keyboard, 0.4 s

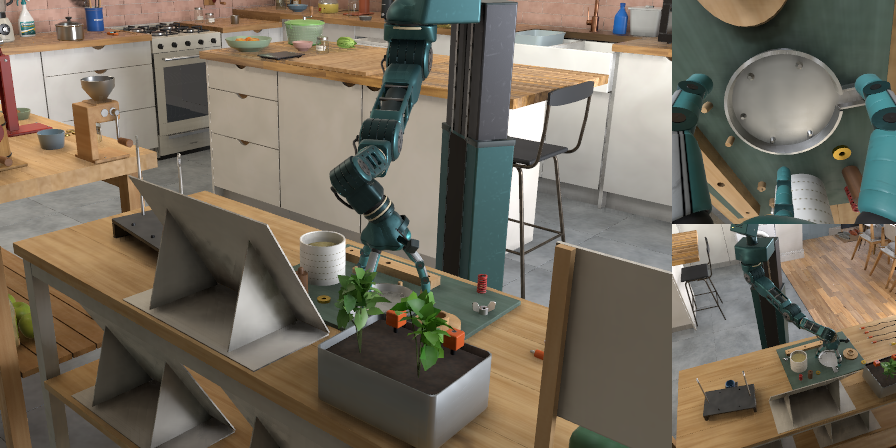R 99 659 1441, 0 100 0, -100 0 -2, 148, tips 0 -84 152, 73 42 152, -73 42 153. Base. Camera 713, 0 34 94, 100 0 0

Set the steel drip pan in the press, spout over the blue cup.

> f20
